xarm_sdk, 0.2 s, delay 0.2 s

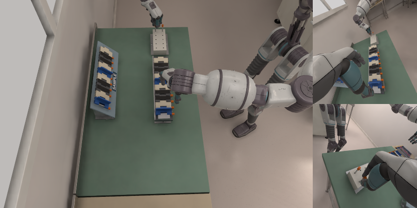R 609 -463 99, -1 0 -100, -21 98 0, 0, tips 21 43 153, 25 69 155, 8 54 89. L 801 126 268, 0 0 -100, 3 100 0, 94, tips 21 0 153, 30 -115 155, 6 -115 155. Base. Camera 1166 728 1282, -23 -47 -85, -91 42 1
right.set_servo_cartesian([608.9, -463.0, 99.1, 179.8, -0.4, -167.8])
right.set_gripper_position(0)
right.move_thumb(21.1, 43.1, 152.8)
right.move_index(25.1, 69.3, 154.6)
right.move_middle(8.4, 54.1, 88.5)
left.set_servo_cartesian([800.6, 125.9, 268.3, 179.9, 0.0, 178.4])
left.set_gripper_position(674)
left.move_thumb(21.4, -0.1, 153.1)
left.move_index(29.5, -114.8, 154.7)
left.move_middle(5.5, -114.9, 154.6)
base.move(0.0, 0.0, 0.0)

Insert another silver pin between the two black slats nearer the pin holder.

right.set_servo_cartesian([608.9, -462.8, 133.5, 179.9, -0.4, -167.8])
right.move_thumb(23.3, 56.9, 148.3)
right.move_index(27.3, 55.1, 149.1)
right.move_middle(8.4, 54.2, 82.9)
left.set_servo_cartesian([800.6, 126.0, 268.3, 180.0, 0.0, 178.5])
left.set_gripper_position(676)
left.move_thumb(21.5, -0.1, 153.0)
left.move_middle(5.6, -115.5, 154.6)
